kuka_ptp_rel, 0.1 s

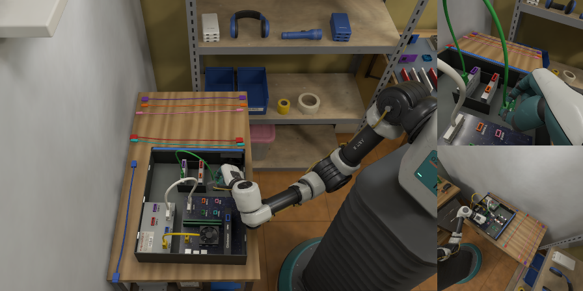R joints 12 8 87 -44 -102 121, 411 -431 133, 28 -35 -90, -56 -82 14, 2, tips 16 35 124, 17 59 125, 7 45 63, -10 43 56, -22 42 51. Torso joints 445. Base. Camera 731 121 1215, -30 -51 -81, -86 51 0

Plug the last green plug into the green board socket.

PTP_REL {A1 2.54, A2 -0.84, A3 -1.89, A4 1.55, A5 -0.48, A6 -0.40}
GRIP(0.4)
